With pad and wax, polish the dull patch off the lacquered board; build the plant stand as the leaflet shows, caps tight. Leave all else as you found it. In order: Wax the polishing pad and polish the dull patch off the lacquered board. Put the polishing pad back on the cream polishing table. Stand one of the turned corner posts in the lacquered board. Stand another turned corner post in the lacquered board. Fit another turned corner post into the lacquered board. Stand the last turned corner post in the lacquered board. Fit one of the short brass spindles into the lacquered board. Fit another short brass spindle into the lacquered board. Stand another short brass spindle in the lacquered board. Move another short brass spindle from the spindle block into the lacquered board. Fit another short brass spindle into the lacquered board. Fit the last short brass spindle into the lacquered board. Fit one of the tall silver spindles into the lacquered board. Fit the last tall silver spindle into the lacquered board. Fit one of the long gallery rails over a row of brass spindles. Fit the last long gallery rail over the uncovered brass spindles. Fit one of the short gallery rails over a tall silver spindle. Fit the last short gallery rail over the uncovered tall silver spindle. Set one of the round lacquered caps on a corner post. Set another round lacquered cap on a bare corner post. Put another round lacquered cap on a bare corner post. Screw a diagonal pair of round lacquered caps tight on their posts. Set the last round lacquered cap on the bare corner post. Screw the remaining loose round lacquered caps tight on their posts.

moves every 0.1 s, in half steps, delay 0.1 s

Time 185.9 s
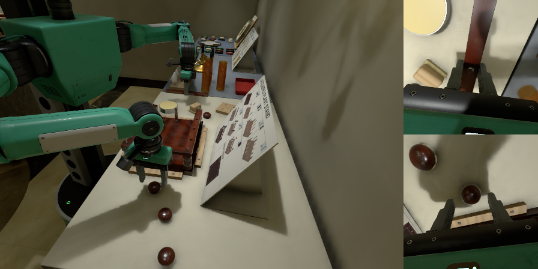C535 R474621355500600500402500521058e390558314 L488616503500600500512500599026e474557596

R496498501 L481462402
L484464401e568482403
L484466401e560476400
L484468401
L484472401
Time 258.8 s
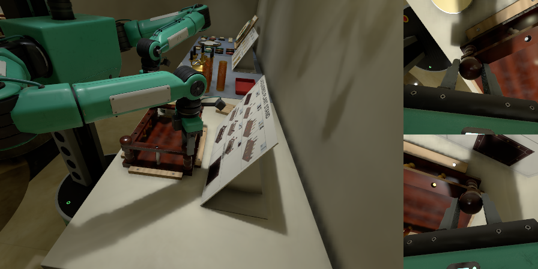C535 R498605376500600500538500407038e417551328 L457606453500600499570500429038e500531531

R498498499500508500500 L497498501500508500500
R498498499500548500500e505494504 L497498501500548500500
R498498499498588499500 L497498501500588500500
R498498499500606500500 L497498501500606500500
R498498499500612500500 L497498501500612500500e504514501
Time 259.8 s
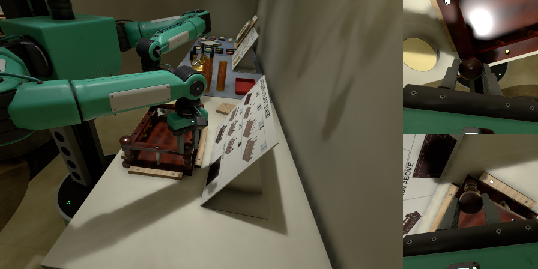C535 R498605376501600500411500455038e417548328 L457606452500600500435500424038e502536531

R497498501500612500500 L497498501500610500500e504514501
R497498501500612500500 L497498501500612500500
R497498501500612500500 L497498501500612500500
R497498501500610500500e503494503 L497498501500610500500e502512501
R499498504500610500500 L497498501500612500500
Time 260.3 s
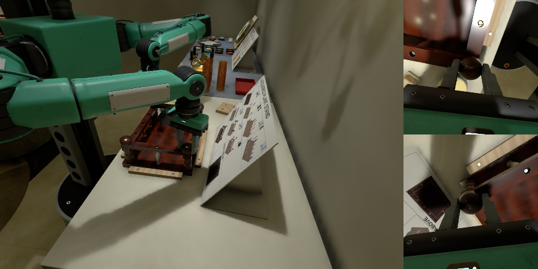C535 R498605376500600499416501555038e417547328 L456606452501600500402501518038e502540531

R499498504500612500500 L497498501500612500500e502512501
R499498502500612500500 L497498501500612500500
R499498502501610498500 L497498501500610500500e502512501
R499498502501610498500 L497500501500610500500
R499498502500612500500e503492503 L497500501500610500500e501506504
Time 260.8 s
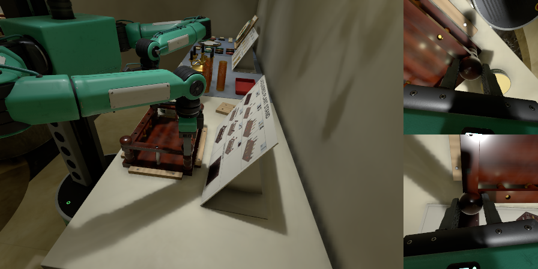C535 R497605376500600499505501600038e417545329 L456606453501600500466501594038e503543531

R501498503500612500500 L499500502500612500500
R501498503501610498500 L499500502500610500500
R501498503501610498500 L499500502500610500500
R500498500501610498500e503490503 L497498501500612500500e501508503
R500498500501610498500 L497498501500612500500
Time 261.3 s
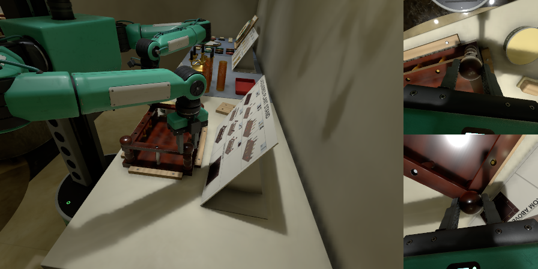C535 R498605376500600499589500546038e417544329 L456606453501600500564500576038e503546531

R500498500501612498500 L497498501500612500500
R500498500501612498500 L497498501500610500500e501510503
R500498500501612498500 L497498501500612500500
R500498500501604498500 L497498501500604500500
R500498500501566498500 L497498501500566500500
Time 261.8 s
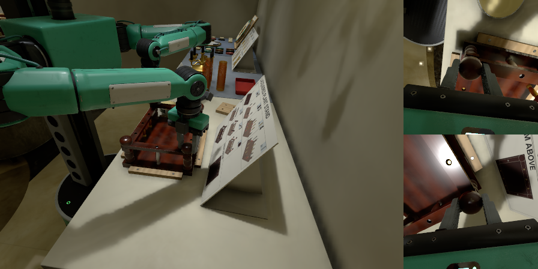C535 R498605376500600500584500446038e417541330 L457606453500600500599499483038e503548532

hold
hold
hold
R498498499498500499512 L497498501500500500512
hold
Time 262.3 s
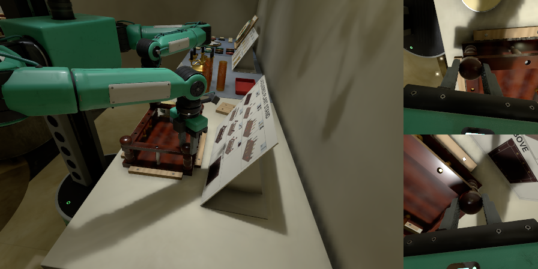C535 R498605376500600500573500431039e417541330 L457606453500600500593499464038e503549532

hold
hold
R499498502501474498500e503498503 L497498501500474500500e500494500
R499498502500430500500 L497500501500430500500
R497498501500400500500 L497500501500400500500
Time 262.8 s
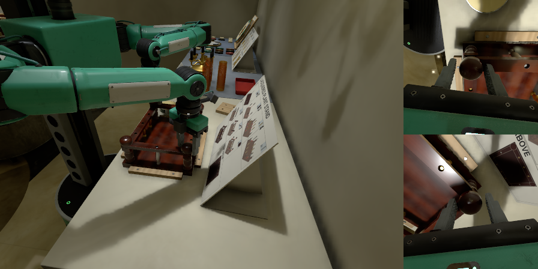C535 R498605376501600500582499443050e417540330 L456606453500600500598500478050e503548532

R497498501500390500500 L497498501500390500500e499490502
R497498501500388500500 L498498499500388500500
R497498501500388500500 L498498499500388500500
R497500501500390500500 L497500501500390500500
R497498501498390499500e504506501 L497500501500390500500e497490497
